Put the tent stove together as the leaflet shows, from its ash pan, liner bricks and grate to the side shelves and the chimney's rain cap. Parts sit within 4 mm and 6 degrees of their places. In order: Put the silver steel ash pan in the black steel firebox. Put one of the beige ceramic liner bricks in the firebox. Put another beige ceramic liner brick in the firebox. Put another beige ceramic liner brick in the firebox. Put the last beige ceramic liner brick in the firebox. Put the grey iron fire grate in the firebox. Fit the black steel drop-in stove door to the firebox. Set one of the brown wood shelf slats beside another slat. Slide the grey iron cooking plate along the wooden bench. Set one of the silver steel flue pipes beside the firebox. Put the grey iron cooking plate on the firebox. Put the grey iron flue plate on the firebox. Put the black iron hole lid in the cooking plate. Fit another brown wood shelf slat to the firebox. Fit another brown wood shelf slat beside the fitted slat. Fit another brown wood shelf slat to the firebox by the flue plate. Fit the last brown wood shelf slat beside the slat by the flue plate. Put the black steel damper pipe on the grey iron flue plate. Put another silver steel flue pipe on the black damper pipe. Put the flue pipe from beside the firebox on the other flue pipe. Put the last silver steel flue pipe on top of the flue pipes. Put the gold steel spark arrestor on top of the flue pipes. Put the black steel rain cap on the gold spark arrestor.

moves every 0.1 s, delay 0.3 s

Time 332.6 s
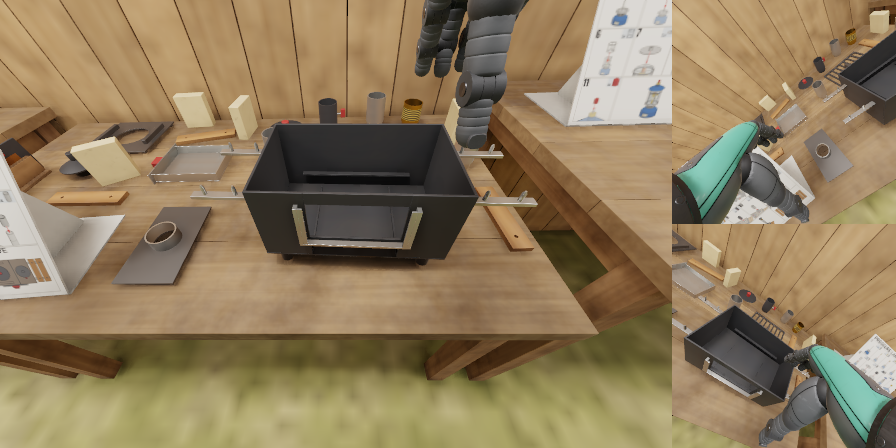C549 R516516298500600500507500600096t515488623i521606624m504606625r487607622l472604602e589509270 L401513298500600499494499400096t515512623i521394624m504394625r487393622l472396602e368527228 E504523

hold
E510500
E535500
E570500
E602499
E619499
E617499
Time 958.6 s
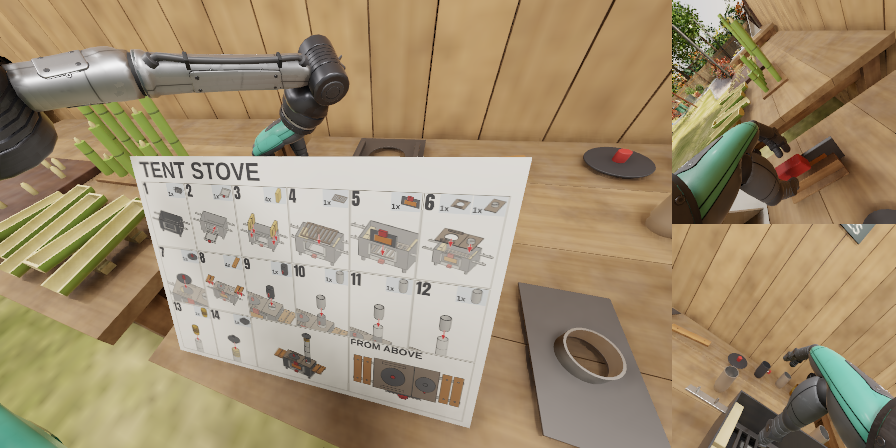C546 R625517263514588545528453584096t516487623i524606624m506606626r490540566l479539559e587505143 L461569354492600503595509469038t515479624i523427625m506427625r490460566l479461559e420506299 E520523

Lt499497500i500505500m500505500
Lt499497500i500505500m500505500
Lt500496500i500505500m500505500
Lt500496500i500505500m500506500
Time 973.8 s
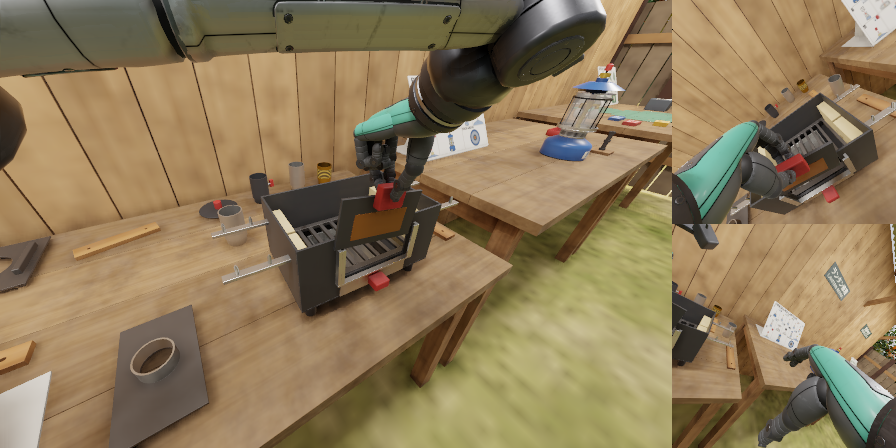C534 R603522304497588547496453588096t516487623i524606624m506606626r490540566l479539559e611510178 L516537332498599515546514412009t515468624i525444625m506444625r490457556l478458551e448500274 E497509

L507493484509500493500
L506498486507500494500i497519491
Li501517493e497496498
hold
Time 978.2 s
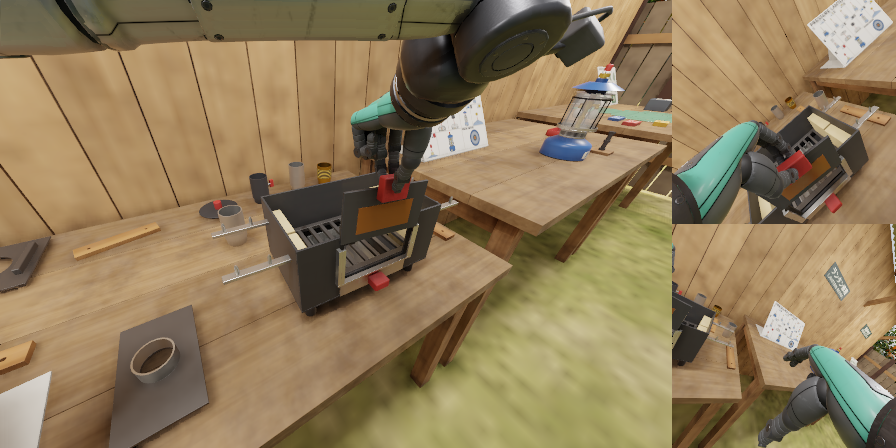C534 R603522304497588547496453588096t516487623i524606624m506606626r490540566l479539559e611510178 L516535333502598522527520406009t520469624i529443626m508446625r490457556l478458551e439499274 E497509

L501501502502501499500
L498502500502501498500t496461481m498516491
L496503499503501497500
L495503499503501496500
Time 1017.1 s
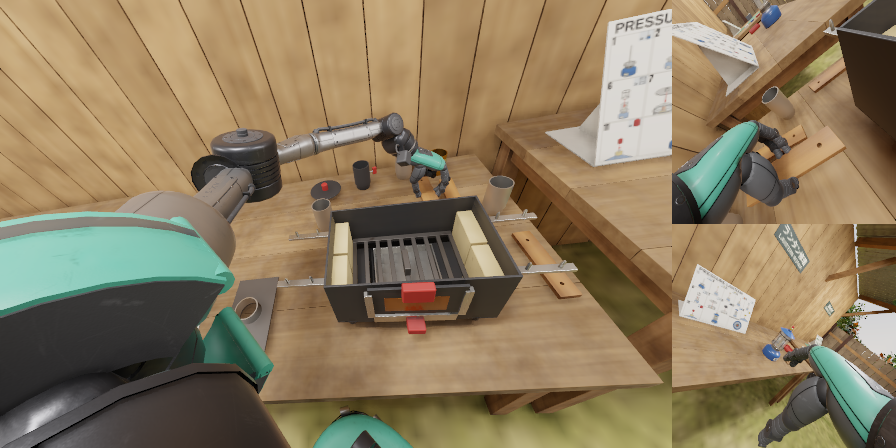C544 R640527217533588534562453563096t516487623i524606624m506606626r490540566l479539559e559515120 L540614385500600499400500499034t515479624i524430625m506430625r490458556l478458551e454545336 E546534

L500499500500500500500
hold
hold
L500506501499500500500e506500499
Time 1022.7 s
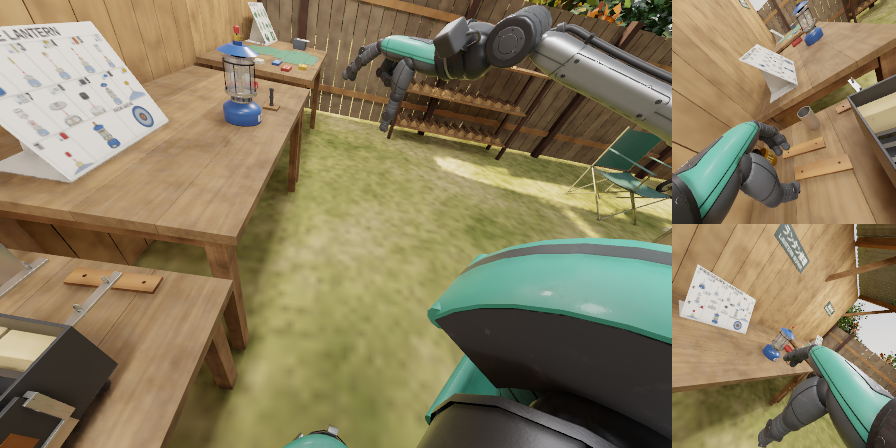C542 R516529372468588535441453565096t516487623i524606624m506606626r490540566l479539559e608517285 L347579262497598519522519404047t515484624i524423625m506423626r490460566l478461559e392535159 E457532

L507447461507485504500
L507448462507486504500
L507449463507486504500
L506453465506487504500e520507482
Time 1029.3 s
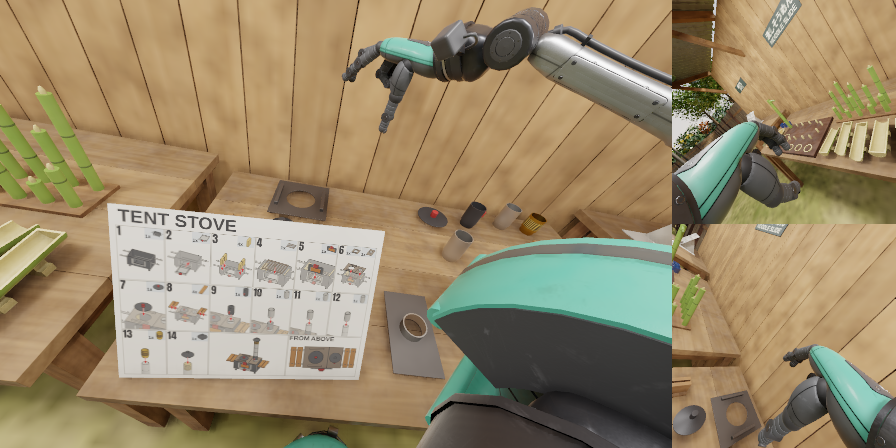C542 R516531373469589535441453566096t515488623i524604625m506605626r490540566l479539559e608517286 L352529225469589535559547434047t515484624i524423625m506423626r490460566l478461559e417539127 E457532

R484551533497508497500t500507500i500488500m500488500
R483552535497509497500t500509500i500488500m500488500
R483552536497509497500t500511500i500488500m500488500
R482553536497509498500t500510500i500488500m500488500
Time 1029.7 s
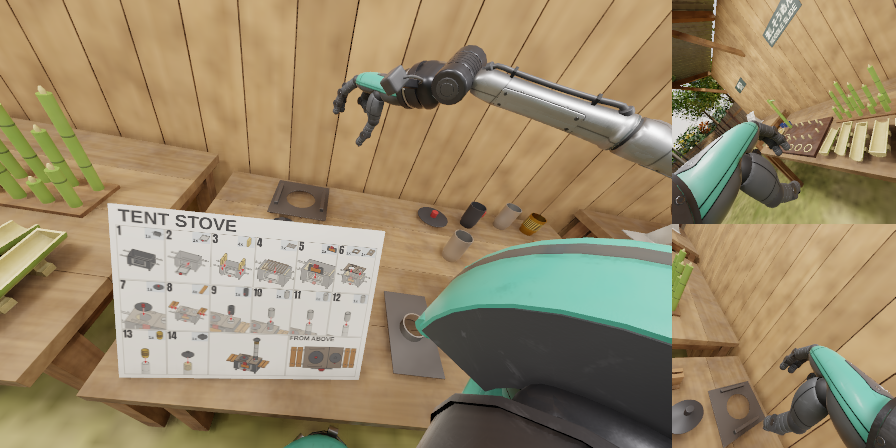C542 R511547383474591533445458573068t515504625i524585625m506589625r490540566l479539559e603518297 L352529225469589535559546434047t515484624i524423625m506423626r490460566l478461559e417539127 E457532

R482553535497509498500t500510500i500488500m500488500
R482553535497509497500t500510500i500488500m500488500
R483552535497509497500t500511500i500494500m500488500
R483553534497508498500t500512500i499495500m500495500e460537520
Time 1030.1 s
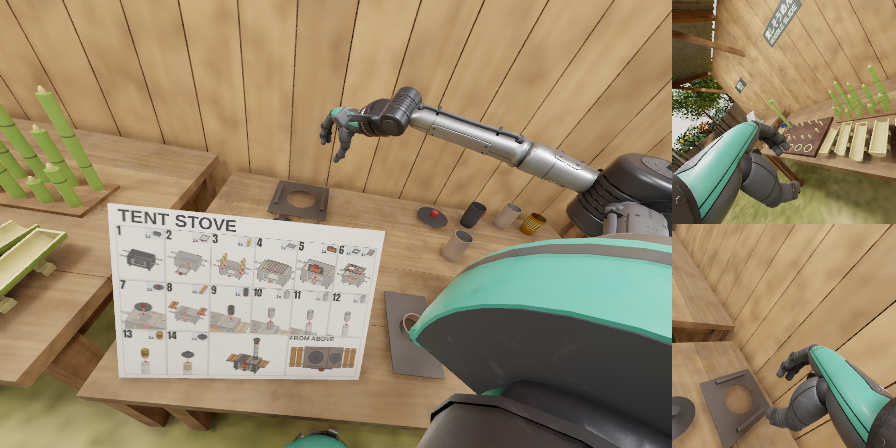C542 R504569398481593530453464581041t515515625i524569625m506574625r490540566l479539559e593532313 L352529225469589535559546434047t515484624i524423625m506423626r490460566l478461559e417539127 E457532

R484552533497508498500t500512500m500495500
R486548529498507498500t500505499i499496499m500497499
R488544523498506498500t502515494i499491496m500489496r500500498l500500498
R492538516499505499500t500502500i500500499m500499500r499500500l500500501
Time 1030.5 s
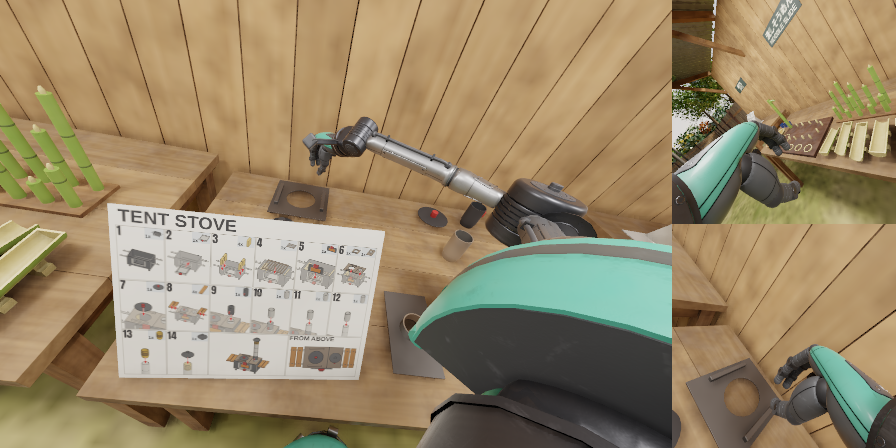C542 R498591412488596526462471588017t515528625i524559626m506560625r490540566l479539559e578549323 L352529225469589535559546434047t515484624i524423625m506423626r490460566l478461559e417539127 E457532

R495531510499504499500t501511497i500497499m500497499r500500499l500500499
R498519505t502517494i499494498m499495497r500500497l500500498
Rt499497501i501503501m500502501r500500501l500500501
Rl500500501
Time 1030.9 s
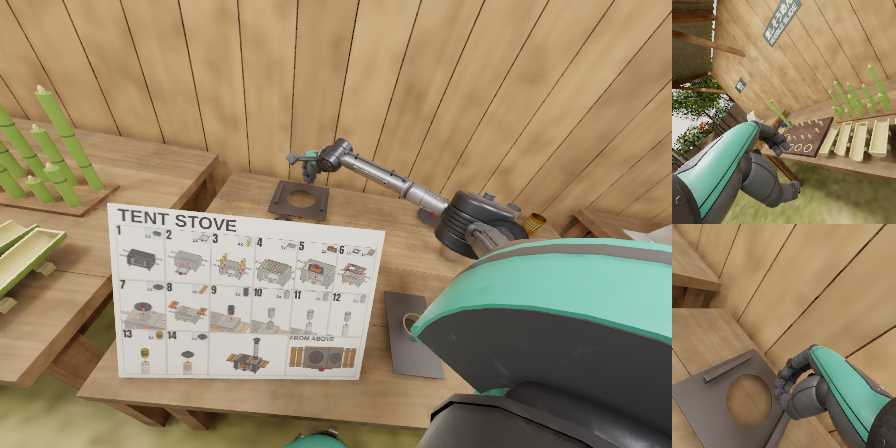C542 R493609422492597523469476592000t516540622i523552623m506553623r490540565l479539559e563559327 L352528225469589535559546434047t515484624i524423625m506423626r490460566l478461559e417539127 E457532

Rr500500502
hold
hold
R498510500
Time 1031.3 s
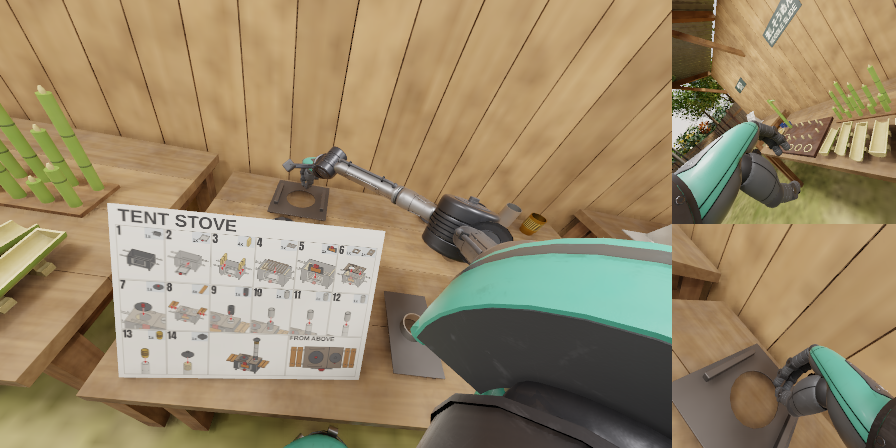C542 R492614423493597523471476593000t515540623i524555625m506555624r490540566l478539559e560562327 L352528225469589535559546434047t515484624i524423625m506423626r490460566l478461559e417539127 E457532

R496522500
R496530499
R498529500
R499523499
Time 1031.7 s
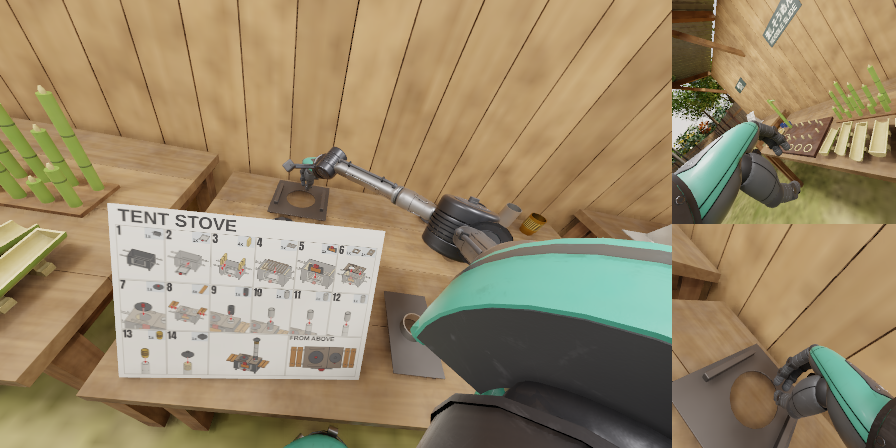C542 R492615423493597523471476593004t515537624i524557625m506556625r490540566l478539559e559562327 L352529225469589535559546434047t515484624i524423625m506423626r490460566l478461559e417539127 E457532

R500516499
R500508500
hold
R500500500
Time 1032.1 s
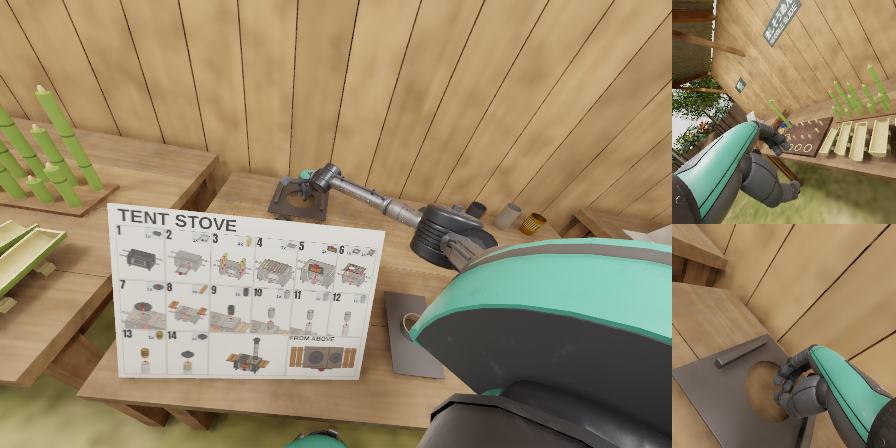C542 R491627423493597523471476593004t515537624i524557625m506556625r490540566l478539559e555567326 L352529225469589535559546434047t515484624i524423625m506423626r490460566l478461559e417539127 E457532

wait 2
Rt501499501
R503500498
R508500494
R515500491e520494498
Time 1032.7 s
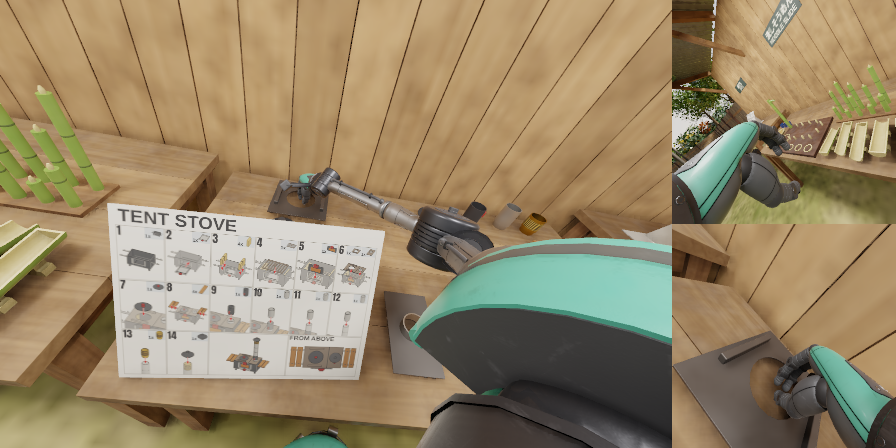C542 R491629423493597523471476593004t515537624i524557625m506556625r490540566l478539559e554568326 L352529225469589535559546434047t515484624i524423625m506423626r490460566l478461559e417539127 E457532

R519500489
R522501487500500501500t499498500
R525501485
R529502483t496492502
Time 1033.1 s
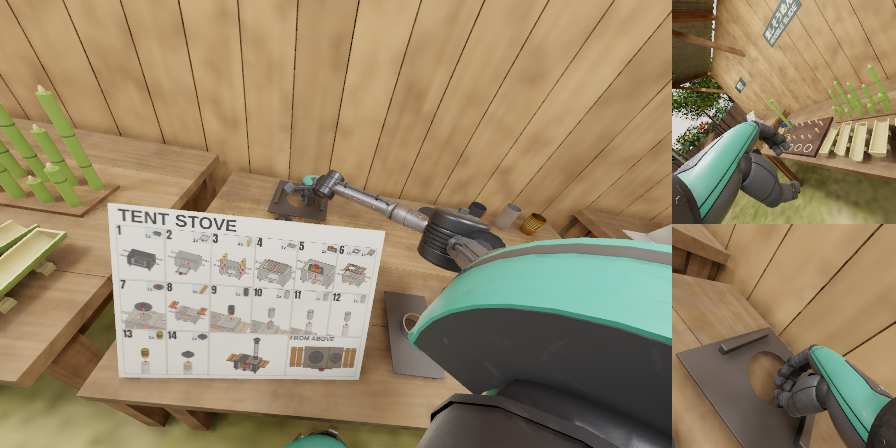C542 R495629420493597523471476593004t516538625i524557625m506556625r490540566l478539559e559567325 L352529225469589535559546434047t515484624i524423625m506423626r490460566l478461559e417539127 E457532

R530502482t495489503
R530502483t494488503
R530502483t493487503
R531503483499501499500t492486503
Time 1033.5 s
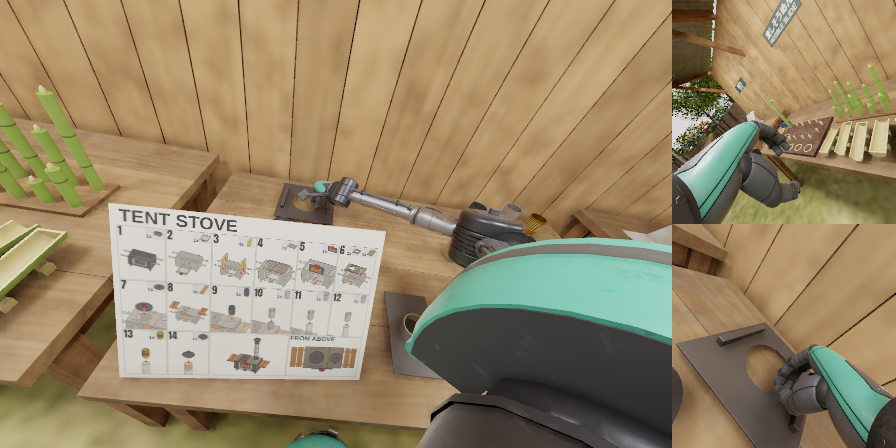C542 R504628414492597524471475592000t519544622i524557625m506556625r490540566l478539559e571563322 L352529225469589535559546434047t515484624i524423625m506423626r490460566l478461559e417539127 E457532

R530503482t492485503
R531503482t492485503
R531503482t493485502
R531503483t493485502
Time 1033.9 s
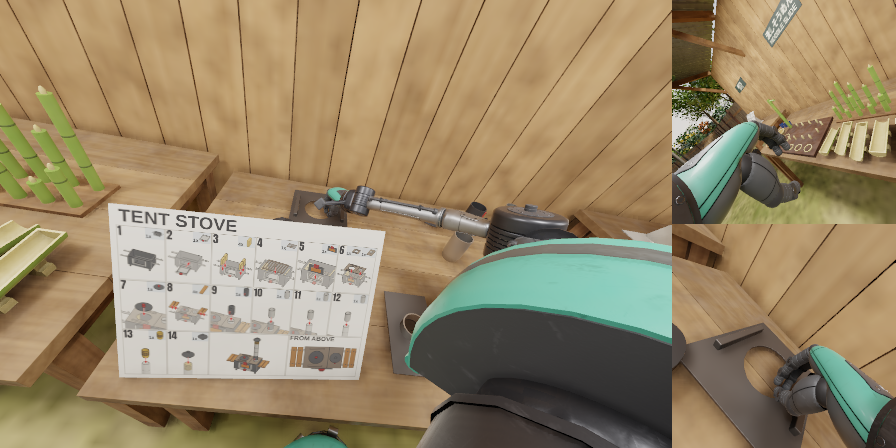C542 R515628408492597524471475592000t517541623i524557625m506556625r490540566l478539559e581557319 L352529225469589535559546434047t515484624i524423625m506423626r490460566l478461559e417539127 E457532

R531503483
R531504482t494486502
R531504482
R531504482
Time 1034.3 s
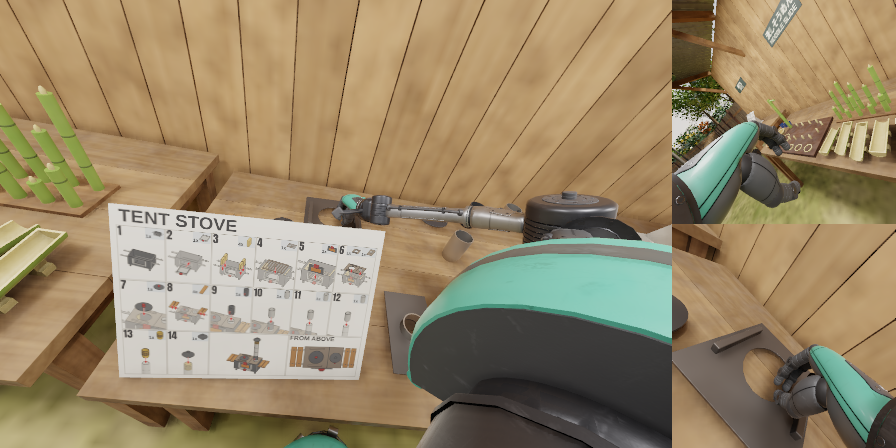C542 R526628401492597524471475592004t515537624i524557625m506556625r490540566l478539559e589547316 L352529225469589535559546434047t515484624i524423625m506423626r490460566l478461559e417539127 E457532

R530503482
R530503482
R530503482t495489502
R530503482
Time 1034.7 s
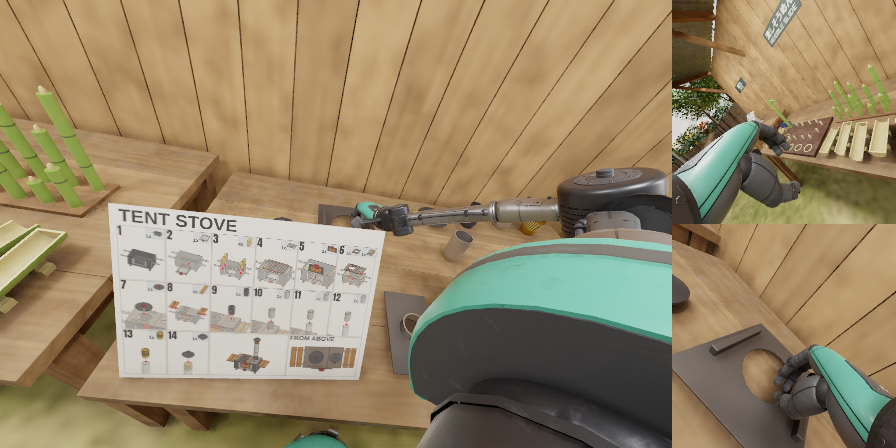C542 R537628394493597524471475592006t515536624i524557625m506556625r490540566l478539559e593535313 L352529225469589535559546434047t515484624i524423625m506423626r490460566l478461559e417539127 E457532

R530503483500500500500t495490502
R530503482
R530503482t495491501
R528503483t495491501e509492487
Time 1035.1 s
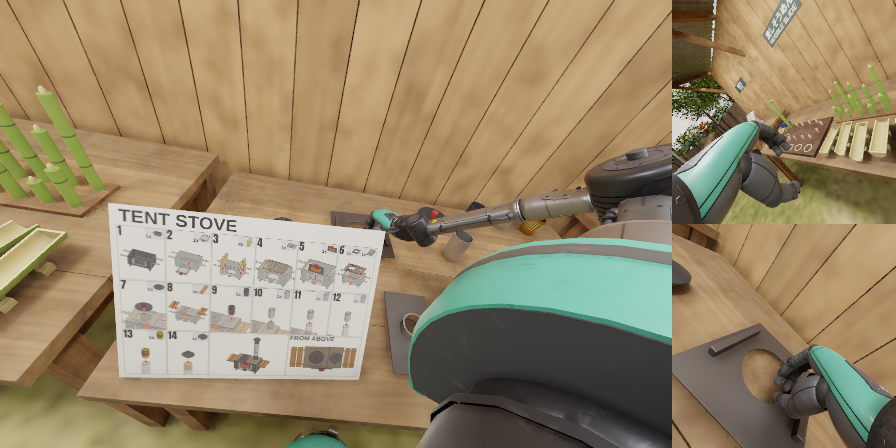C542 R548628387493597523471475592007t514535625i524557625m506556625r490540566l478539559e595526311 L352529225469589535559546434047t515484624i524423625m506423626r490460566l478461559e417539127 E457532

R525503485499500500500
R516502491t495491501
R503502499
R496502503
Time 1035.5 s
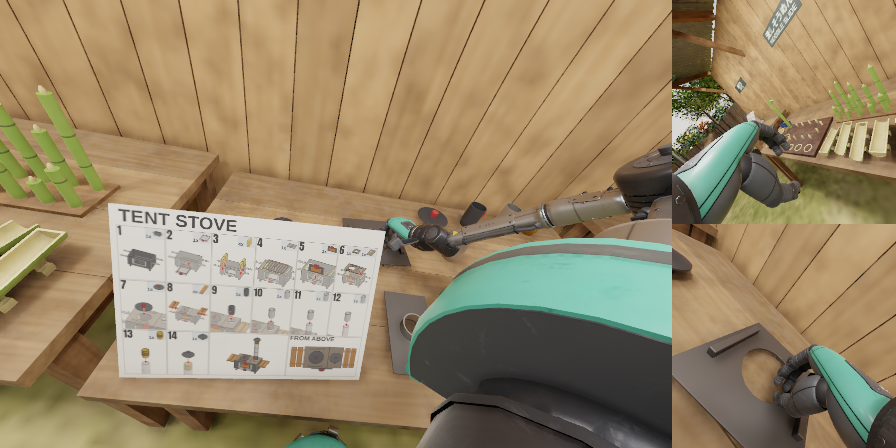C542 R559628381493597524471475592006t515536625i524557625m506556625r490540566l478539559e598521306 L352529225469589535559546434047t515484624i524423625m506423626r490460566l478461559e417539127 E457532

R496502502t498495500
R498503501t500498500
Rt501500500
Rt502501500
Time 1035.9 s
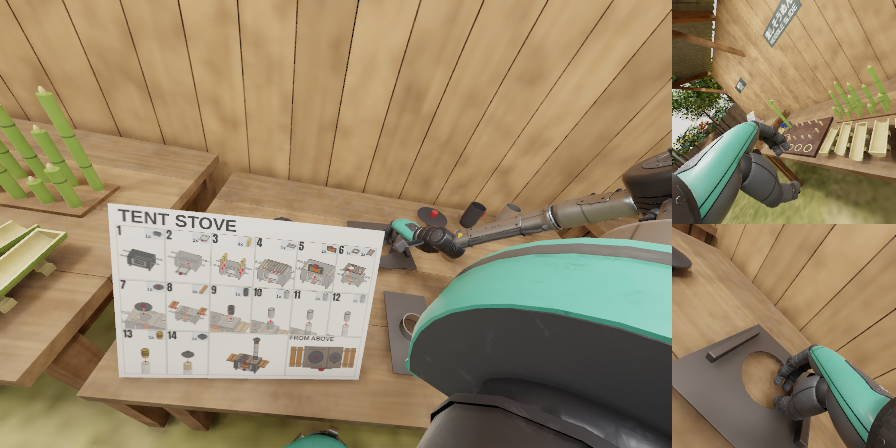C542 R560628380493597523471476593011t511531625i524557625m506556625r490540566l478539559e599520305 L352529225469589535559547434047t515484624i524423625m506423626r490460566l478461559e417539127 E457532

Rt503502500
Rt504503500e506510495
R499502502t504504499e511513489
Rt504504499e511516489
Rt503503499e509514490
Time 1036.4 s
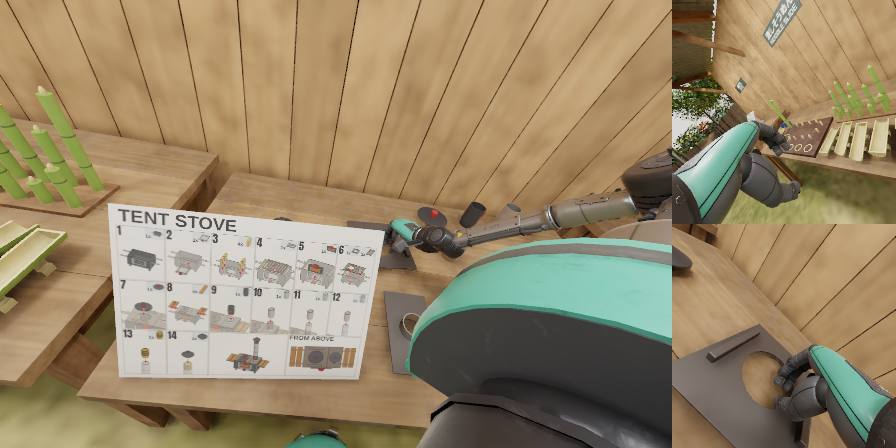C542 R560628380493597523471476593010t511532625i524557625m506556625r490540566l478539559e598520305 L352529225469589535559547434047t515484624i524423625m506423626r490460566l478461559e417539127 E457532

Rt502502500e509512489
R499500500e508513490
Re508513489
Rt499500500e507514490
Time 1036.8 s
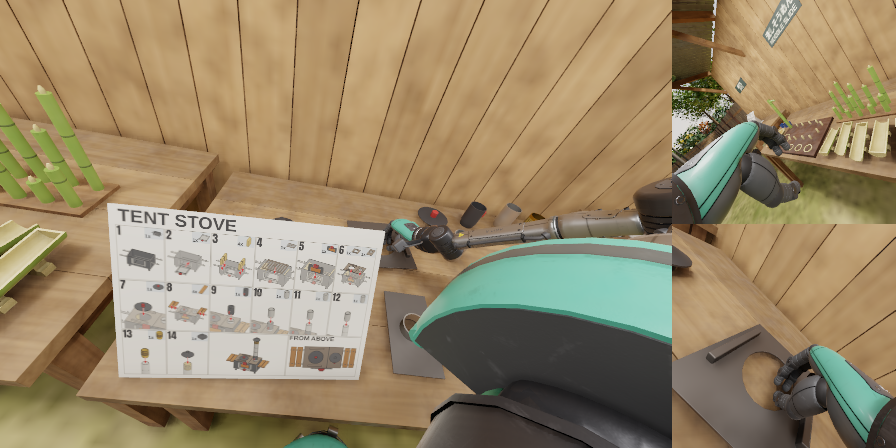C542 R560629380493597523471476593005t516536624i524557625m506556625r490540566l478539559e603525300 L352528225469589535559546434047t515484624i524423625m506423626r490460566l478461559e417539127 E457532

R500500500e507514489
Re507514488
Re505515490
Re505516489
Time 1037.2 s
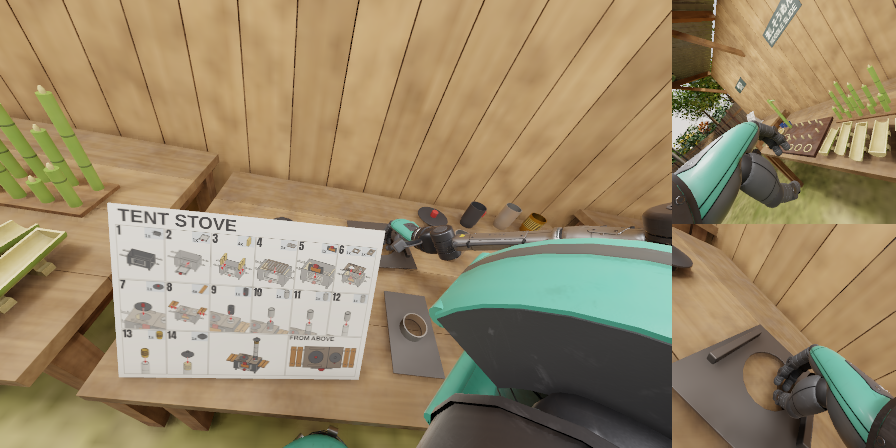C542 R560629380492597523471476593004t516537624i524557625m506556625r490540566l478539559e606531296 L352529225469589535559547434047t515484624i524423625m506423626r490460566l478461559e417539127 E457532

Re505516488
Re504517489
R500500500e504517488
Re503517489
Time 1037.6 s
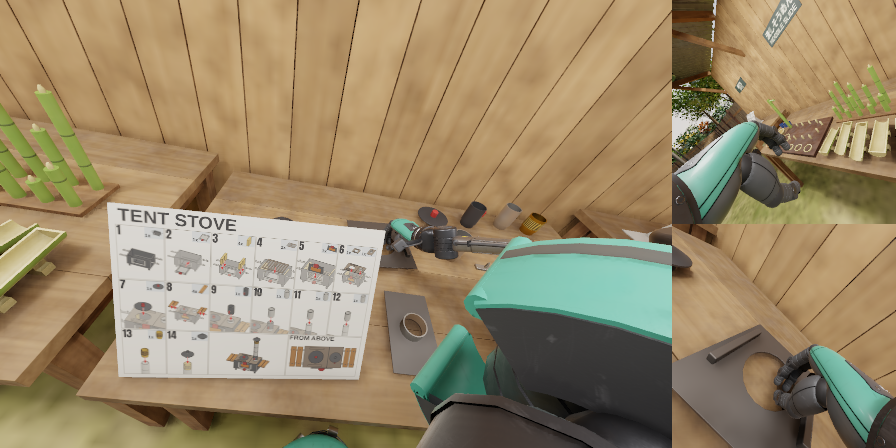C542 R560629380492597523472476593004t515537624i524557625m506556625r490540566l478539559e608536291 L352528225469589535559546434047t515484624i524423625m506423626r490460566l478461559e417539127 E457532

Re503519488
Re501521486
R500499500500499500500e501523484
Re499525485
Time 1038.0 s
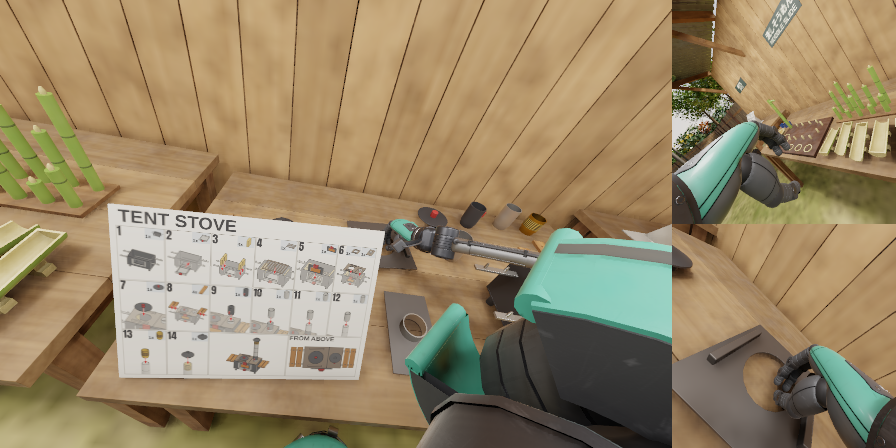C542 R560629380492597523472476593004t515537624i524557625m506556625r490540566l478539559e610543287 L352529225469589535559547434047t515484624i524423625m506423626r490460566l478461559e417539127 E457532

R500500500e497527485
Re497520490
hold
hold
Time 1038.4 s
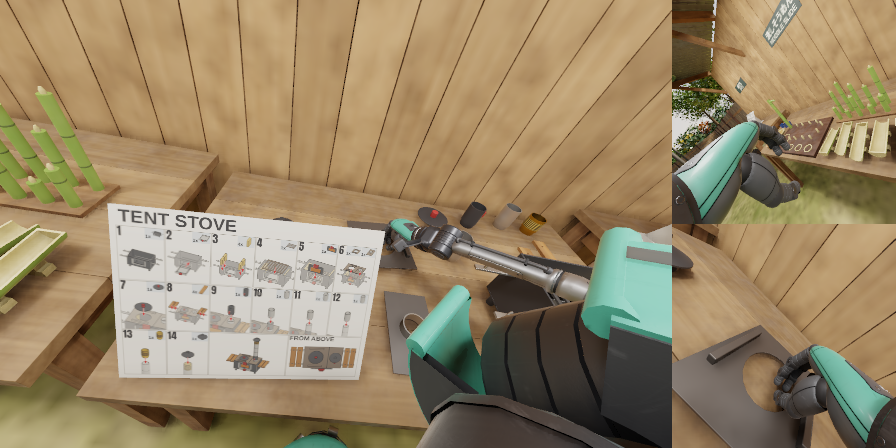C542 R560629380492597523471476593004t515537624i524557625m506556625r490540566l478539559e610552281 L352529225469589535559546434047t515484624i524423625m506423626r490460566l478461559e417539127 E457532

hold
hold
R501493500
R501486499500500499500
R501480499
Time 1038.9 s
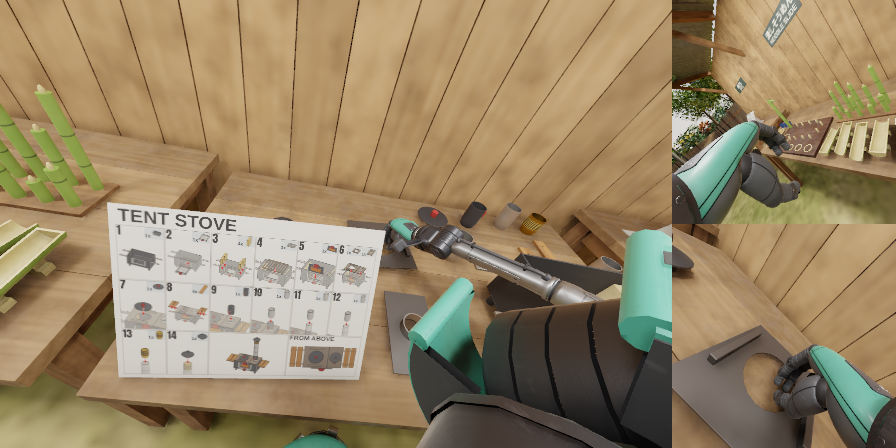C542 R560629380492597523471476593004t515537624i524557625m506556625r490540566l478539559e610557278 L352528225469589535559546434047t515484624i524423625m506423626r490460566l478461559e417539127 E457532

R501477500
R500472500
R497467501e504488496
R488465503499501500500e501494502
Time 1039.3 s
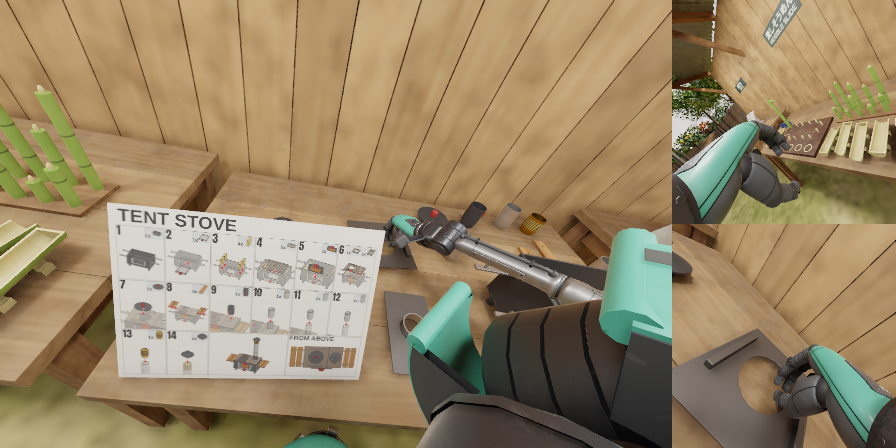C542 R560624380493597523471476593004t515537624i524557625m506556625r490540566l478539559e610555277 L352528225469589535559546434047t515484624i524423625m506423626r490460566l478461559e417539127 E457532

R475467506498501500500
R459473509497501499500
R447479513497501498500
R439484514497501498500
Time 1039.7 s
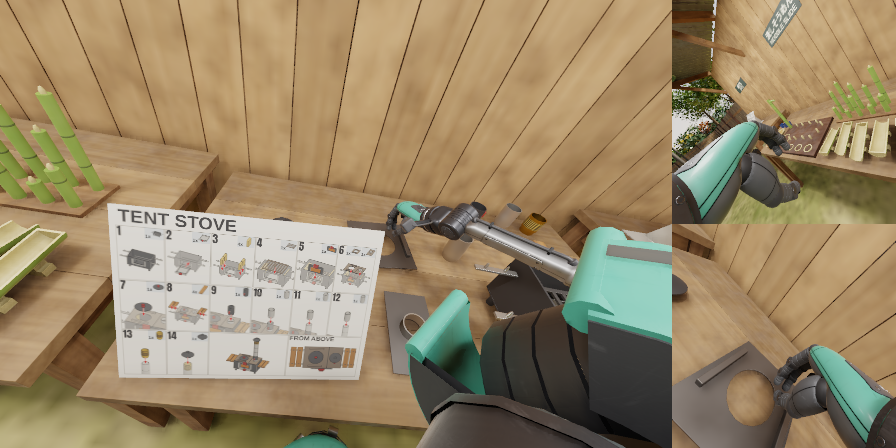C542 R558612380493597523472476593004t515537624i524557625m506556625r490540566l478539559e612550277 L352529225469589535559547434047t515484624i524423625m506423626r490460566l478461559e417539127 E457532

R437487515497502499500
R437488515496502499500
R436489514496501499500
R436489514497501499500
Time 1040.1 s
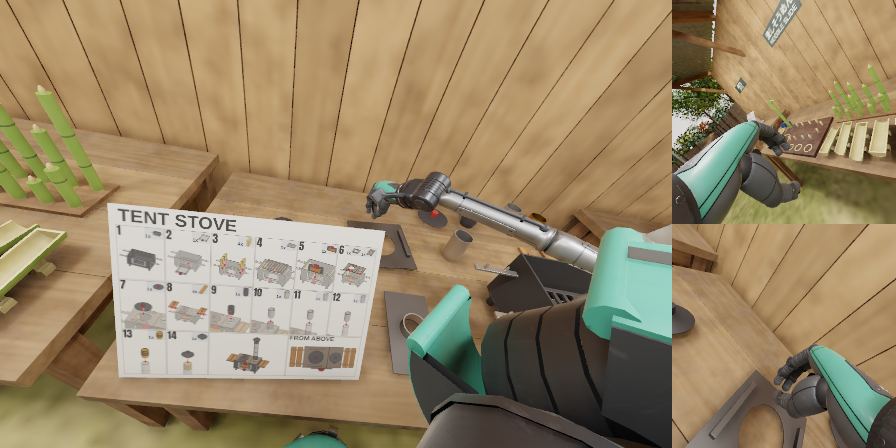C542 R538602385495598519472481594004t515537624i524557625m506556625r490540566l478539559e607547292 L352528225469589535559546434047t515484624i524423625m506423626r490460566l478461559e417539127 E457532

R436489514497502499500
R436489514497502499500
R435488514497501499500
R435489514497501499500e436481527
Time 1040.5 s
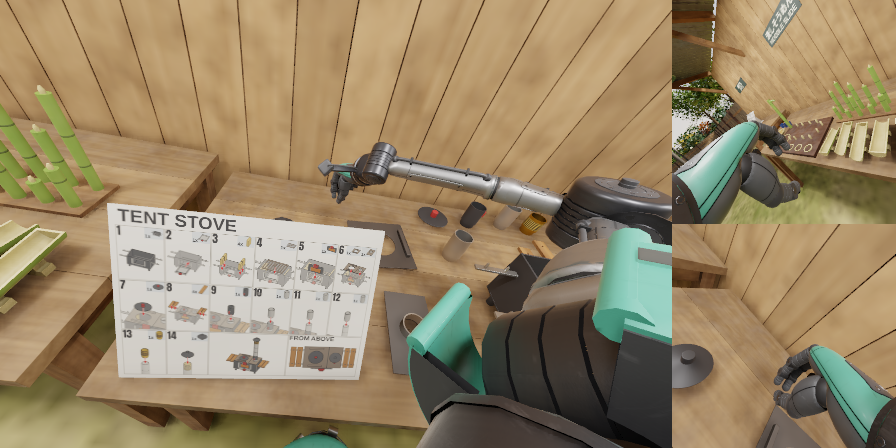C542 R512598391496599513474486596004t515537624i524557625m506556625r490540566l478539559e591537315 L352528225469589535559546434047t515484624i524423625m506423626r490460566l478461559e417539127 E457532

R435488515497501499500e434483520
R437490515497501499500e430489515
R438492514497502499500
R442495513497502499500
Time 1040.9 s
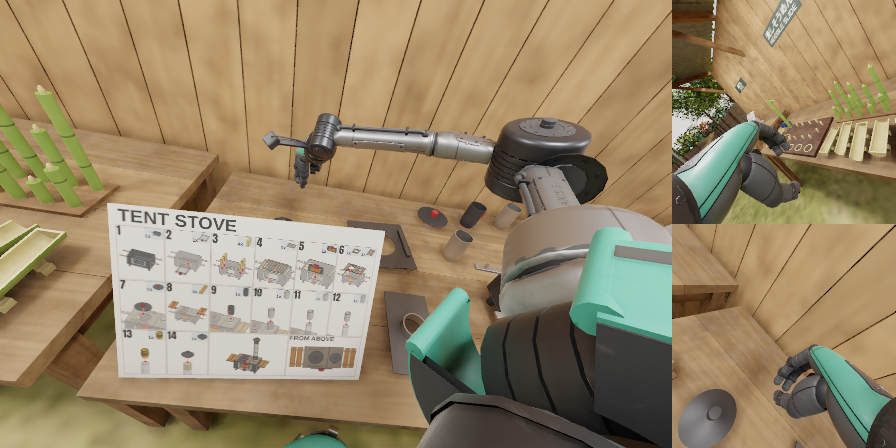C542 R486594396498600508476492597004t515537624i524557625m506556625r490540566l478539559e566528330 L352528225469589535559546434047t515484624i524423625m506423626r490460566l478461559e417539127 E457532

R449499511498501500500
R462508509499500500500
R474514507499500500500
R487512504
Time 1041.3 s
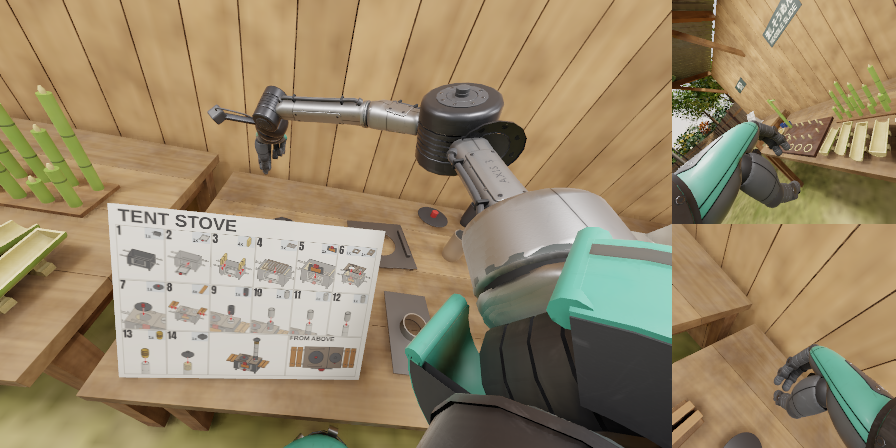C542 R460591402500600502479498598004t515537624i524557625m506556625r490540566l478539559e538526333 L352529225469589535559546434047t515484624i524423625m506423626r490460566l478461559e417539127 E457532

hold
hold
R502499501
hold
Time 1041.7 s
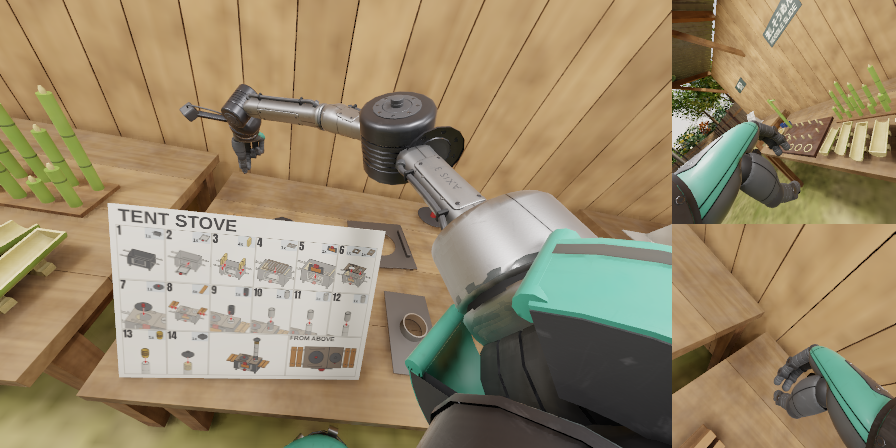C542 R448595404500600499479501598004t515537624i524557625m506556625r490540566l478539559e522531331 L352529225469589535559546434047t515484624i524423625m506423626r490460566l478461559e417539127 E457532

B497498499
B492494497
B485489494
B479484492
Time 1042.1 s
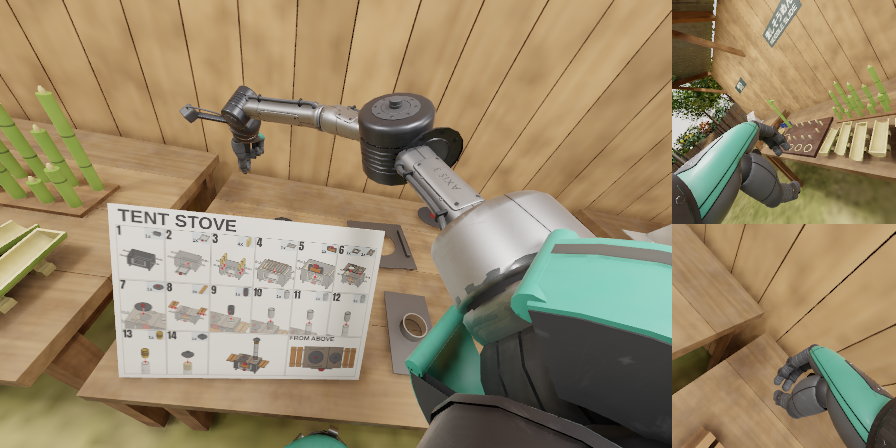C542 R448595404500600500479500598004t515537624i524557625m506556625r490540566l478539559e522531331 L352529225469589535559547434047t515484624i524423625m506423626r490460566l478461559e417539127 E457532

B472479489
B467475487
B462472485
B458469484
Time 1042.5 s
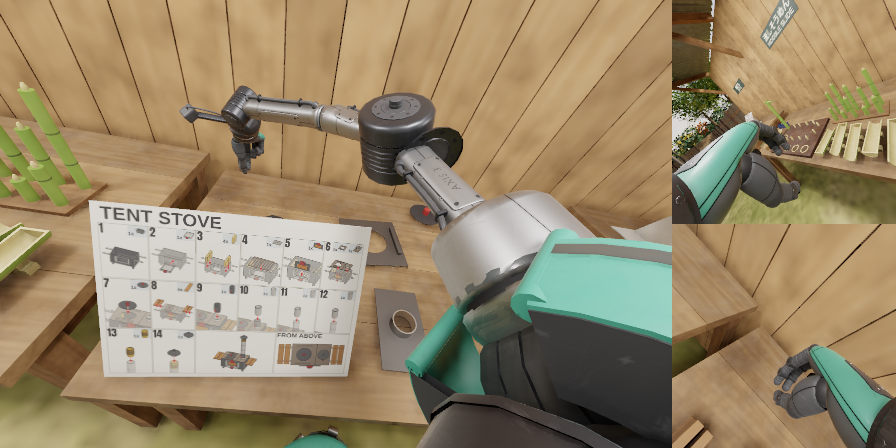C542 R448595404500600500479500598004t515537624i524557625m506556625r490540566l478539559e522531331 L352529225470589535559546434047t515484624i524423625m506423626r490460566l478461559e417539127 E457532

B453466482
B450463481
B448461480
B446460479
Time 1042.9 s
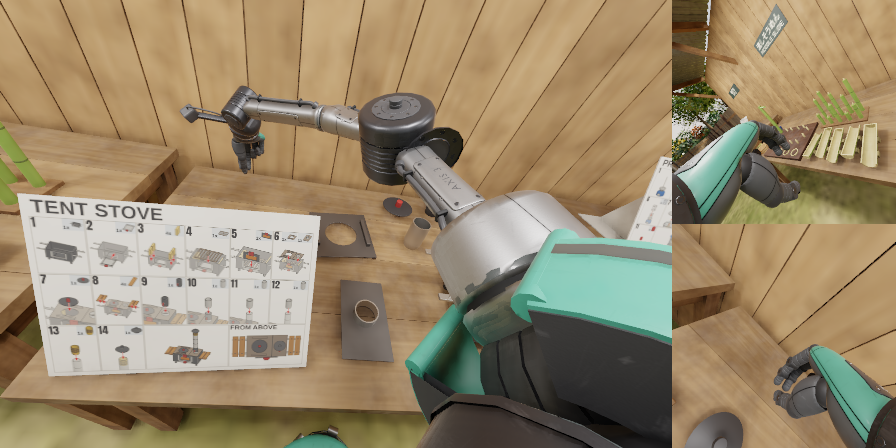C542 R448595404500600500479500598004t515537624i524557625m506556625r490540566l478539559e522531331 L352529225469589535559546434047t515484624i524423625m506423626r490460566l478461559e417539127 E457532

B444460478
B444459479
B445460479
B447461479
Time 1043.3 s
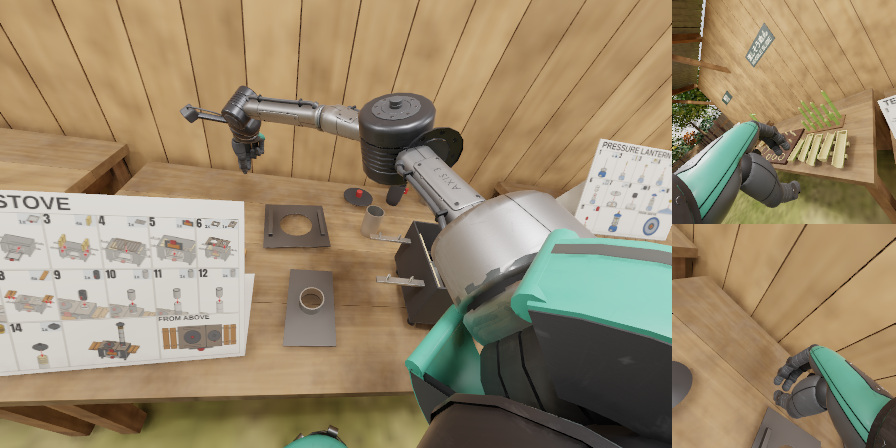C542 R448595404500600500479500598004t515537624i524557625m506556625r490540566l478539559e522531331 L352529225469589535559546434047t515484624i524423625m506423626r490460566l478461559e417539127 E457532

B449463480
B452464482
B455467483
B459470484
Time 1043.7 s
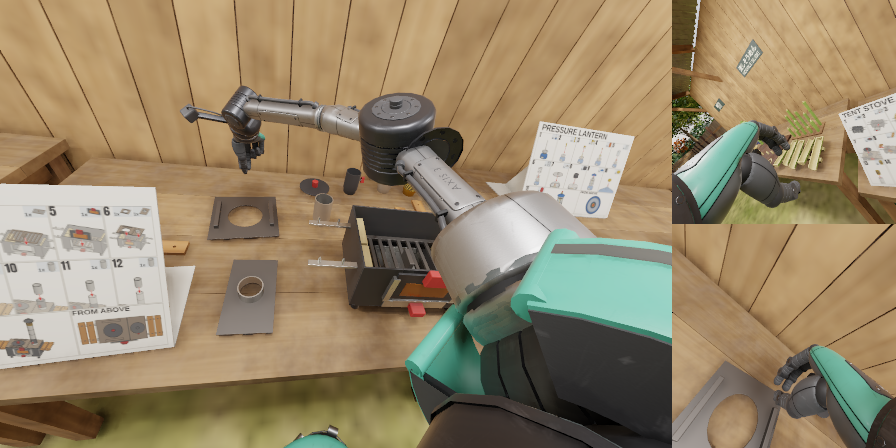C542 R448595405500600500479500598004t515537624i524557625m506556625r490540566l478539559e522531331 L352528225469589535559547434047t515484624i524423625m506423626r490460566l478461559e416539127 E457532

B464473486
B470477488
B476482490
B482487493
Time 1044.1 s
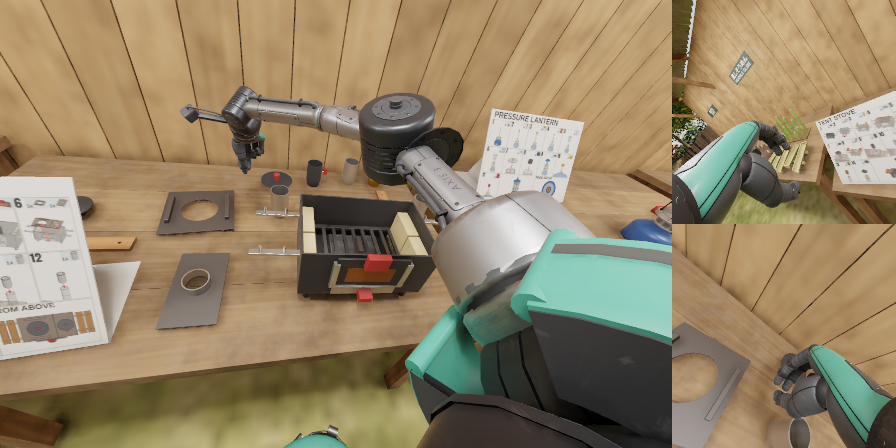C542 R448595404500600500479500598004t515537624i524557625m506556625r490540566l478539559e521531331 L352528225469588535559547434047t515484624i524423625m506423626r490460566l478461559e416539127 E457532

B488491496
hold
hold
hold
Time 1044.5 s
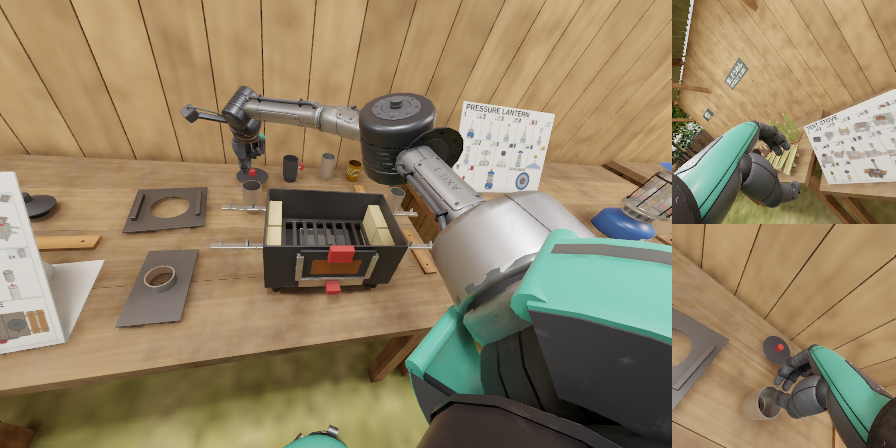C542 R448595405500600500479500598004t515537624i524557625m506556625r490540566l478539559e521531331 L352528225469588535559547434047t515484624i524423625m506423626r490460566l478461559e416539127 E457532

hold
hold
hold
hold
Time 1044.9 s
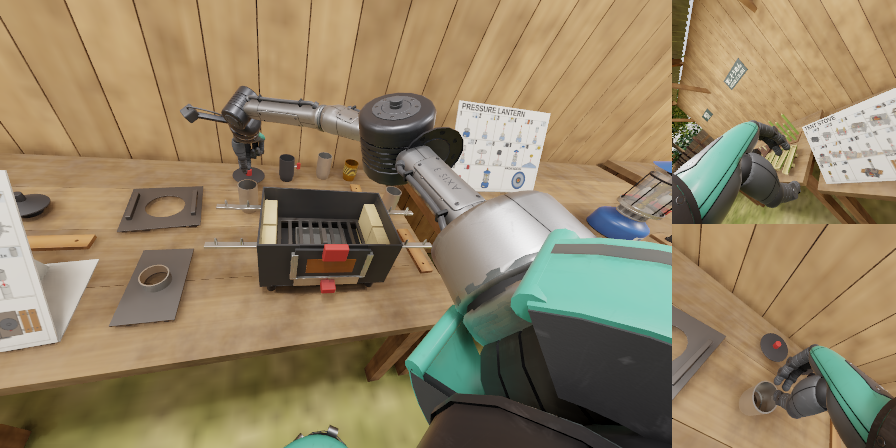C542 R448595404500600500479500598004t515537624i524557625m506556625r490540566l478539559e522531331 L352529225469589535559546434047t515484624i524423625m506423626r490460566l478461559e417539127 E457532

hold
R500501500t500496500i499503500m500503500
R500503500t500491500i499509500m500509500
R501504500t500486500i500514500m500514500
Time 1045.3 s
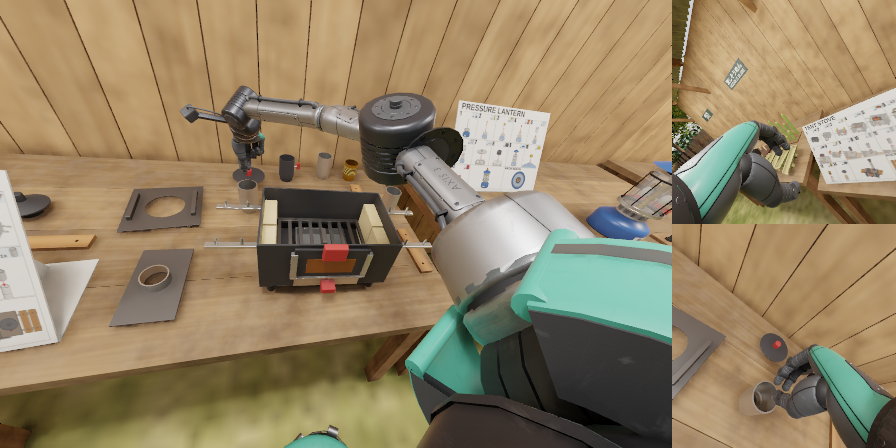C542 R448595405500600500479500598004t515537624i524557625m506556625r490540566l478539559e522531331 L352528225469589535559547434047t515484624i524423625m506423626r490460566l478461559e417539127 E457532

R500504500t500483500i500516500m500517500
R500504500t500482500i500517500m500517500
R500504499t500482500i500517500m500517500
R501504499t500486500i500514500m500513500
